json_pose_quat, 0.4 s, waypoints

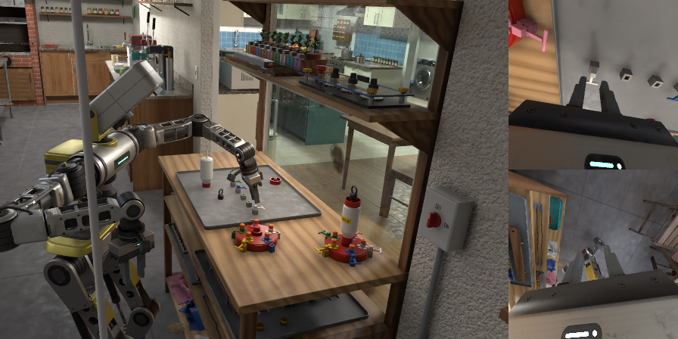R 297 -362 102, 0 0 -100, -50 -87 0, 37. L 532 292 75, 22 12 -97, -48 87 0, 26. Base. Camera 736 -1314 796, -12 93 -35, 99 15 5
{"right": {"position": [0.297, -0.362, 0.102], "rotation": [0.000, 0.966, -0.259, 0.000], "gripper": 0.037}, "left": {"position": [0.532, 0.292, 0.075], "rotation": [0.125, -0.248, 0.960, 0.031], "gripper": 0.026}, "base": [0.000, 0.000, 0.000]}

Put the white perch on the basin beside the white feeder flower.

{"left": {"position": [0.535, 0.291, 0.047]}}
